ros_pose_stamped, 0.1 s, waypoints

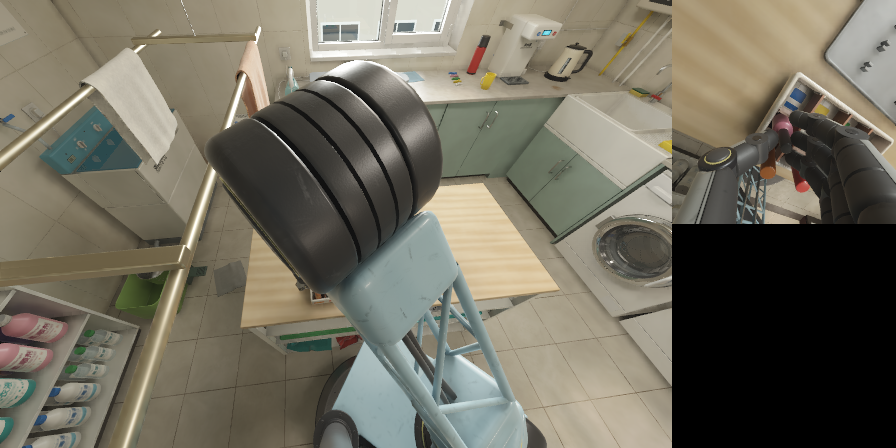R 252 477 80, 10 -4 -99, 93 -36 11, 15, tips 0 -20 176, 30 15 178, 0 19 179, -30 13 178. Base. Head 31 53. Camera 3 242 874, 51 31 -80, 51 -86 0
pose: {position: {x: 0.2518, y: 0.4770, z: 0.0803}, orientation: {x: 0.822, y: 0.566, z: 0.032, w: 0.044}}
gripper: {position: 0.0152}
thumb: {thumb_x: 0.0000, thumb_y: -0.0196, thumb_z: 0.1758}
index: {index_x: 0.0303, index_y: 0.0151, index_z: 0.1778}
middle: {middle_x: 0.0000, middle_y: 0.0189, middle_z: 0.1787}
ring: {ring_x: -0.0303, ring_y: 0.0131, ring_z: 0.1780}
base: {forward: 0.0000, left: 0.0000, turn_left: 0.000}
head: {pan: 0.539, tilt: 0.930}

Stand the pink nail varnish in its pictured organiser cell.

pose: {position: {x: 0.2518, y: 0.4771, z: 0.0802}, orientation: {x: 0.823, y: 0.566, z: 0.032, w: 0.044}}
gripper: {position: 0.0220}
thumb: {thumb_x: 0.0000, thumb_y: -0.0235, thumb_z: 0.1758}
index: {index_x: 0.0303, index_y: 0.0191, index_z: 0.1778}
middle: {middle_x: 0.0000, middle_y: 0.0224, middle_z: 0.1787}
ring: {ring_x: -0.0303, ring_y: 0.0170, ring_z: 0.1780}
base: {forward: 0.0001, left: 0.0000, turn_left: 0.000}
head: {pan: 0.537, tilt: 0.929}
